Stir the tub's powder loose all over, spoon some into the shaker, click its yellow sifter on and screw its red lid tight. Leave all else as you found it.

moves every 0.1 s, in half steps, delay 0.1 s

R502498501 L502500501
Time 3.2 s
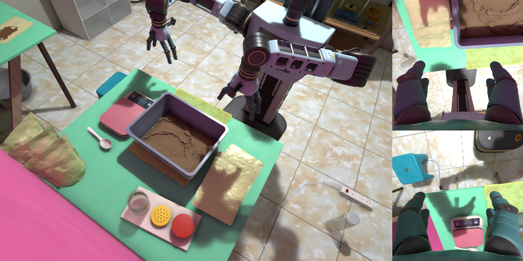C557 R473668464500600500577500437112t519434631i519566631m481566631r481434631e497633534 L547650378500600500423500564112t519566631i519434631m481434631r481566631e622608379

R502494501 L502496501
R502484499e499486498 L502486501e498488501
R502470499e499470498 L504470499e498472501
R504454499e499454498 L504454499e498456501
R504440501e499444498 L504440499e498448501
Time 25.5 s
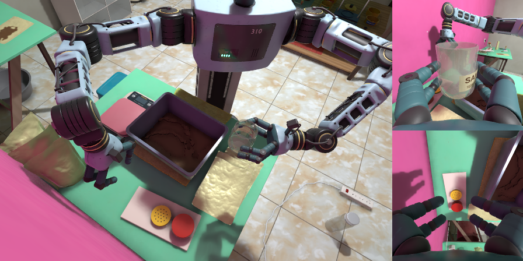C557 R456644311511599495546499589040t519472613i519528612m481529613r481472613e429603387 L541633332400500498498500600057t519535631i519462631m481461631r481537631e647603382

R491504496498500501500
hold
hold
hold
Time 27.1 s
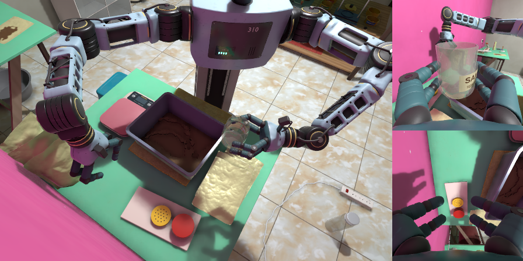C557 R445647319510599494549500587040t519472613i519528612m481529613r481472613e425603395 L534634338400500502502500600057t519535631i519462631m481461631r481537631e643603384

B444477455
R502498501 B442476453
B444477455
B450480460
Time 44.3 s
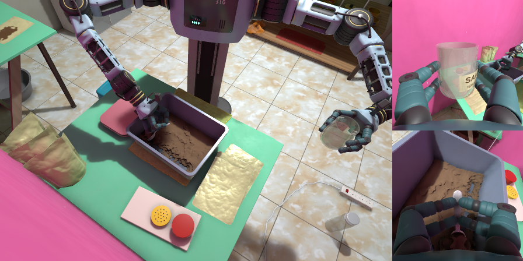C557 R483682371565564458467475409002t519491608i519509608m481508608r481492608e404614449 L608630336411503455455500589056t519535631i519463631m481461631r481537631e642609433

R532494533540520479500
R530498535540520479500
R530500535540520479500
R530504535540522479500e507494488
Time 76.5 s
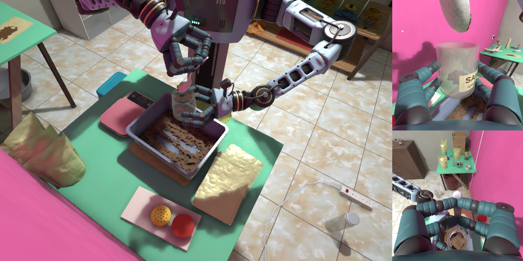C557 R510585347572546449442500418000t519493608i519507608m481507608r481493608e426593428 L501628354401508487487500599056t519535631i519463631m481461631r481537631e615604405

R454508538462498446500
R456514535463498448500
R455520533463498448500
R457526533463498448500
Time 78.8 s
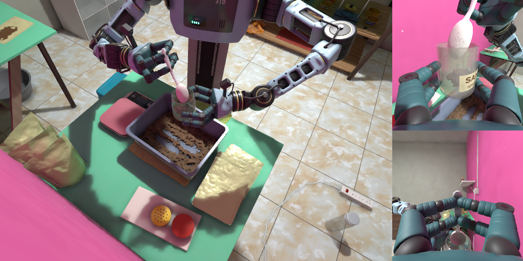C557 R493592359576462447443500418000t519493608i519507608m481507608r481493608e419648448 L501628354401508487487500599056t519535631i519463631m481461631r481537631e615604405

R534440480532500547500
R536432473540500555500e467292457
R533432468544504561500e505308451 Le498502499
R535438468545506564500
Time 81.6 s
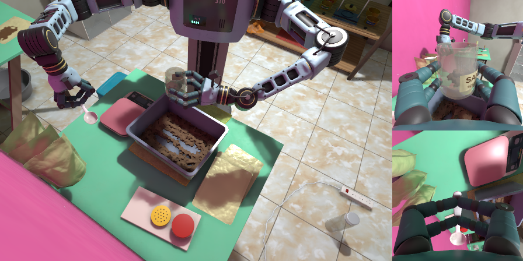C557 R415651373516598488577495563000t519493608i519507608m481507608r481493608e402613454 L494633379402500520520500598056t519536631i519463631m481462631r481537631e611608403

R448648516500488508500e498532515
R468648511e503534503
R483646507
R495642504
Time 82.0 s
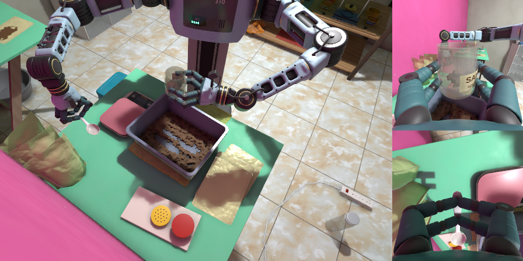C557 R404677376510599493565499576000t519493608i519507608m481507608r481493608e401619457 L493633380403500523523500597056t519536631i519463631m481462631r481537631e611608403

R499636504
R503612503
R503586503
R502556501
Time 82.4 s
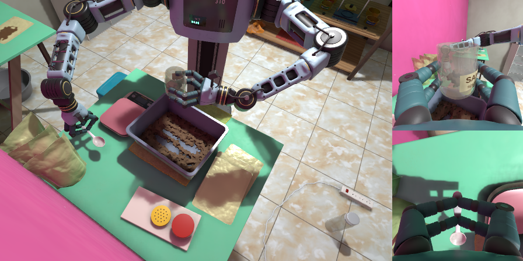C557 R403699376509599493565499576000t519493608i519507608m481507608r481493608e403625455 L493633380403500523523500597056t519536631i519463631m481462631r481537631e611608403

R502536501
hold
R502508501
hold
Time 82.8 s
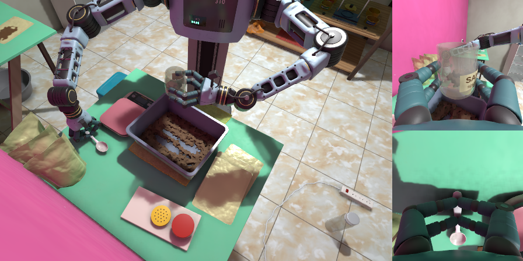C557 R403706376509599492565500576000t519493608i519507608m481507608r481493608e405628453 L493633380403500523523500597056t519536631i519463631m481462631r481537631e611608403

hold
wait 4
L504498501
hold
hold
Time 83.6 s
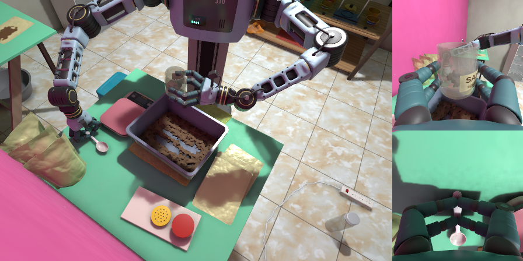C557 R403707376509599492565500576000t519493608i519507608m481507607r481493607e405629454 L493633380403500523523500597056t519536631i519463631m481462631r481537631e611608402

hold
L501500502
Ri500494496m500494496r500506496
Rt500501499i500497498m500497498r500503498
R502500501501498502500t500497500i500503500m500503500r500497500
R502500501501496502500t500488501i500513501m500512501r500487501
R502496501t500486502i500514502m500514502r500486502
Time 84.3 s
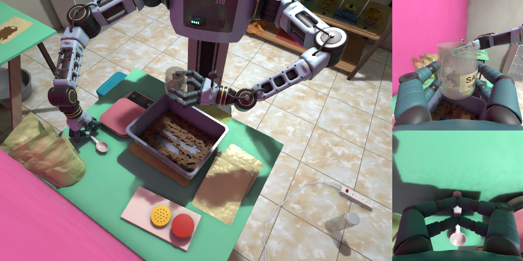C557 R403707376509599492565500576000t519493608i519507607m481507607r481493607e405629454 L494633380403500523523500597056t519536631i519463631m481462631r481537631e611608402

R501486502t500490501i500513501m500512502
R501468502500498500500t500497500i500506500m500505500 L503498503
R501444502i500501500m500501500r500499500
R502418501
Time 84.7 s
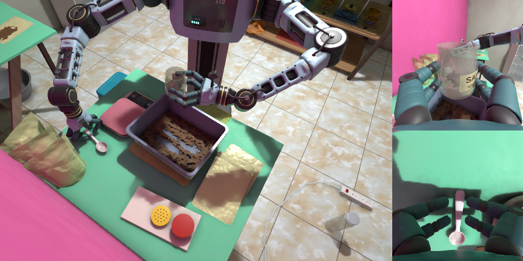C557 R403705376509599492564500577026t519480609i519521609m481521609r481480609e404628454 L494633380403500523523500597056t519536631i519463631m481462631r481537631e611608403

R502396501
R502380501e487458512
R502368501e489456505
R504360501502502499500e492456502
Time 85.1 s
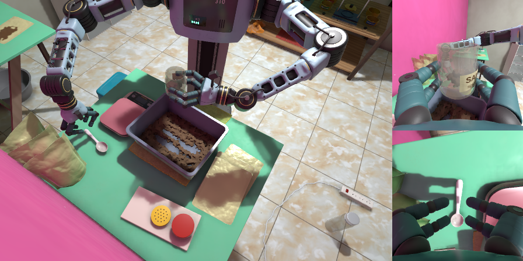C557 R403691376509599492564501577024t519480609i519520609m481520609r481480609e402623456 L494633380403500523523500597056t519536631i519463631m481462631r481537631e611608403

R509356502504506501500e497460497
R520360505505512503500e499460490
R552376506507516504500
R584398510507518504500
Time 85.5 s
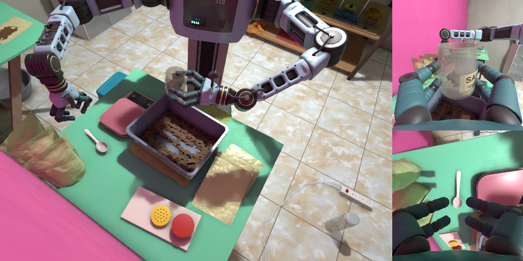C557 R404669376508599492566500575024t519480609i519520609m481520609r481480609e401616457 L494633380403500523523500597056t519536631i519463631m481462631r481537631e611608403

R613424512507518504500
R630444514508518506500
R641456515508518506500
R643462514508518506500
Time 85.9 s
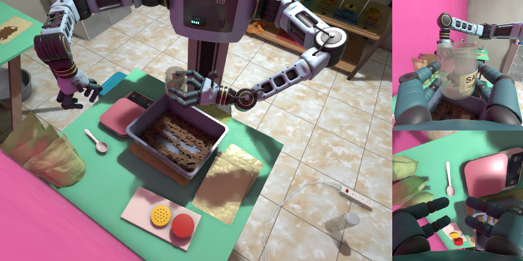C557 R418655378504600495573500568024t519480609i519520609m481520609r481480609e401613455 L494633380403500523523500597056t519536631i519463631m481462631r481537631e611608403

R643464514507518504500
R637464514507516504500
R616470514505512503500e531488448
R588476511504508501500
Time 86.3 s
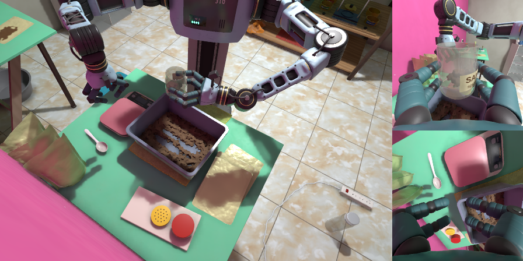C557 R440649380500600498579501561024t519480609i519520609m481520609r481480609e405612447 L494633380403500523523500597056t519536631i519463631m481462631r481537631e611608403

R554486508
hold
hold
hold
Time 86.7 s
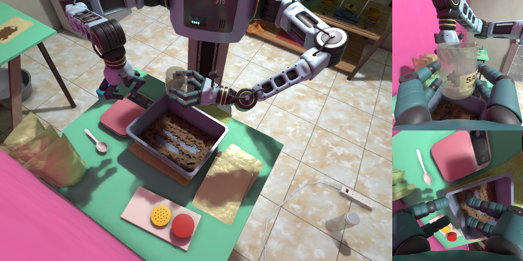C557 R451647381499600500582501558024t519480609i519520609m481520609r481480609e409610442 L494633380403500523523500597056t519536631i519463631m481462631r481537631e611608403

hold
B503501502
B511505509
B522511519
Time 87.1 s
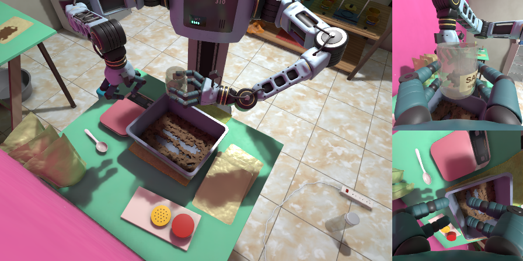C557 R452646380500600500581500558024t519480609i519520609m481520609r481480609e409611441 L494633380403500522522500597056t519536631i519463631m481462631r481537631e611608402

B534517529
B543521537
B549524542
B551525544
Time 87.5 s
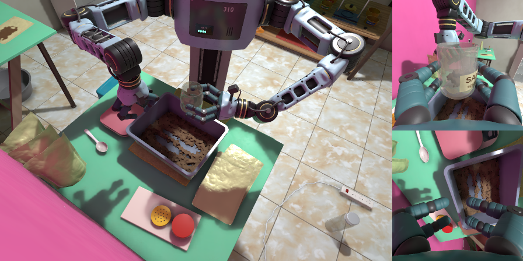C557 R467647358500600500576500565024t519480609i519520609m481520609r481480609e418611419 L509634362401500514514500599056t519536631i519463631m481462631r481537631e621608396

B550525543
B546523540
R502496506 B540520535
B531515527
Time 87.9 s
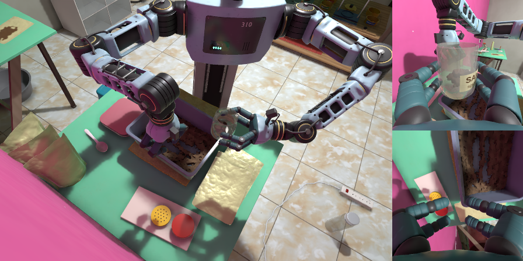C557 R487647334500600500569500573024t519480609i519520609m481520609r481480609e434611386 L529634342400500503503500600056t519536631i519463631m481462631r481537631e640608387

B519510517
hold
hold
hold
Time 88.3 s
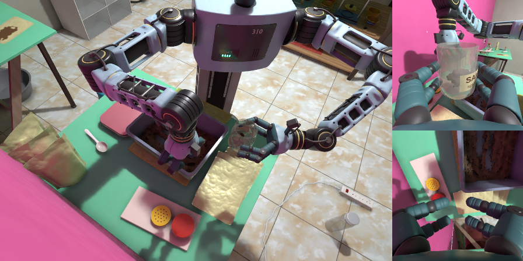C557 R500647323499600500565500576024t519480609i519520609m481520609r481480609e443610372 L541634333400499498498500600056t519536631i519463631m481462631r481537631e649608384

hold
hold
hold
hold
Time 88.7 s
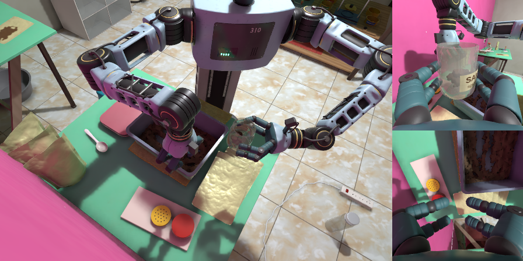C557 R499647323500600500565500576024t519480609i519520609m481520609r481480609e443610372 L540634333400500498498500600056t519536631i519463631m481462631r481537631e648608384

hold
hold
hold
hold
Rt500497504i500503504m500503504r500497504
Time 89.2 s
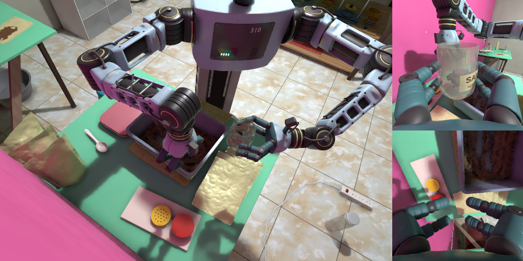C557 R499647323500600500565500576024t519480609i519520609m481520609r481480609e443610372 L540633333400500498498500600056t519536631i519463631m481462631r481537631e648608384

Rt500486515i500514515m500514515r500486515
Rt500471521i500531522m500531522r500469522
Rt500462517i500535518m500536518r500464518
Rt500470506i500529508m500529508r500471508
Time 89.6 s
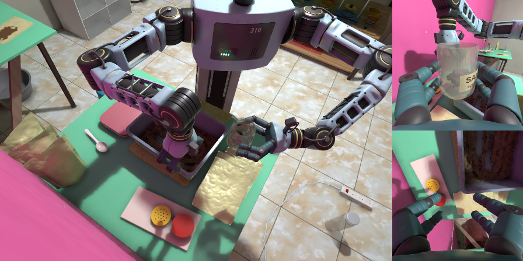C557 R499647323500600500565500576066t519458628i519540628m481540627r481460628e443610372 L540633333400500498498500600056t519536631i519463631m481462631r481537631e648608384

Rt500484500i500519501m500519501r500481501
Rt500494499m500510499r500490499
hold
Rt500501500i500499500m500499500r500502500
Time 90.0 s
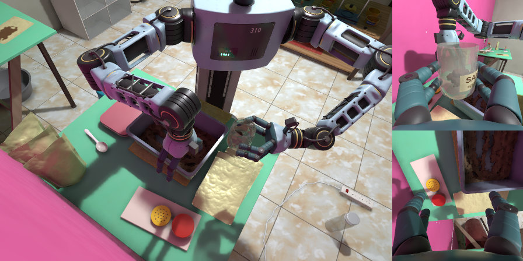C557 R499647323500600500565500576112t518434631i519565631m481565631r481435631e443610372 L540633333400500498498500600056t519536631i519463631m481462631r481537631e648608384

R494506493t500512500i500489500m500488500r500512500
R488514478t500512500m500488500
R473532454t500511500i500490500m500489500r500511500
R459550428t500511500i500490500m500489500r500510500
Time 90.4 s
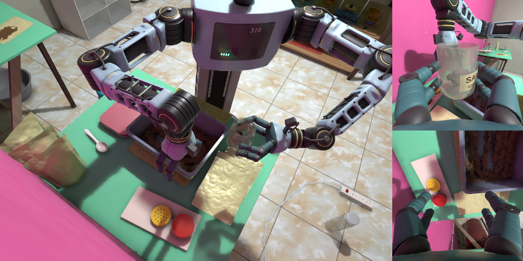C557 R498648321500600500565500576094t518446631i519556632m481555631r481445632e443611372 L540633334400500498498500600056t519536631i519463631m481462631r481537631e648608384

R448566409498498501500t500511500i500490500m500489500r500511500
R441576400498498501500t500504500i500490500m500496500r500509500
R445592407t500504500i500497500m500496500r500503500
R454606423i500497500m500496500r500503500
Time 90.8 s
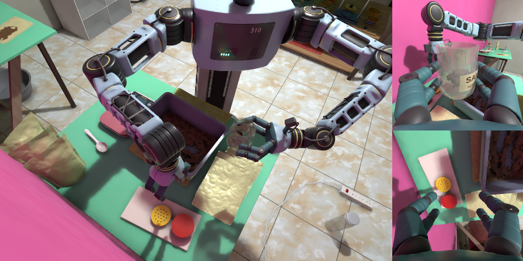C557 R490658307500600501564499577074t519455631i519545632m481546631r481456632e446614369 L540633333400500498498500600056t519536631i519463631m481462631r481537631e648608384

R466622443t500501500i500499500m500498500
R474632459t500505500i500493500m500493500r500508500
R480620474t500500499i500502500m500500499r500499500e525538491
R487596485t500500499i500499500m500500499r500499500
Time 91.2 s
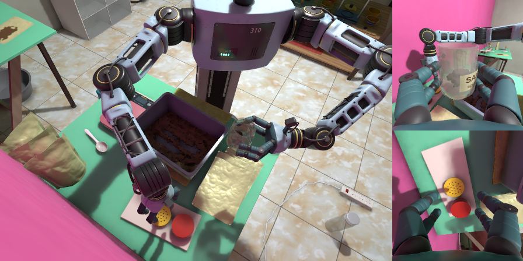C557 R485677297500600501564499577066t519459631i519542632m481541631r481460632e451620367 L540633333400500498498500600056t519536631i519463631m481462631r481537631e648608384

R492562492t500499500i500500499m500501500
Ri500499499
hold
hold
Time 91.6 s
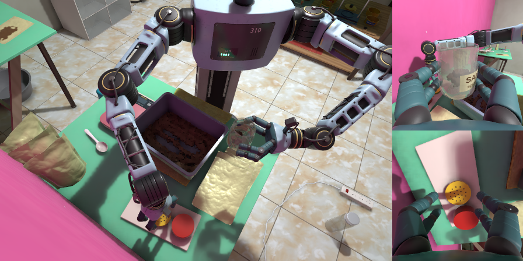C557 R483687296500600501564500577067t519458631i519542631m481542631r481458632e454624366 L540633333400500498498500600056t519536631i519463631m481462631r481537631e648608384

hold
R503506503
R503518503
R503534503
R501544504
